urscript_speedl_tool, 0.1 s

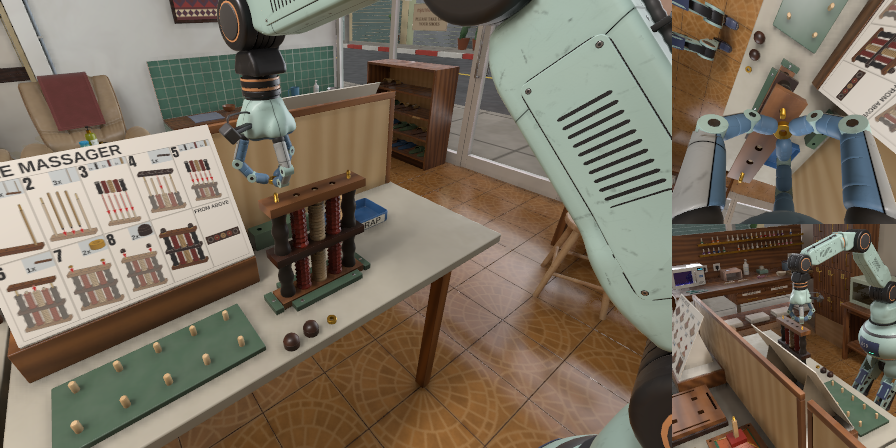R -118 259 562, 1 100 -1, -58 1 81, 15, tips 0 -16 131, 13 7 130, -13 7 130. Base. Camera 1360, -1 53 85, 100 2 0

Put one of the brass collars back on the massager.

speedl(in_tool([0.000, -0.002, 0.008, 0.01, 0.00, -0.04]), a=5)
rq_move(255)
set_thumb([0.000, 0.000, 0.000])
set_index([0.000, 0.000, 0.000])
set_middle([0.000, 0.000, 0.000])
set_base([0.000, 0.000, 0.00])
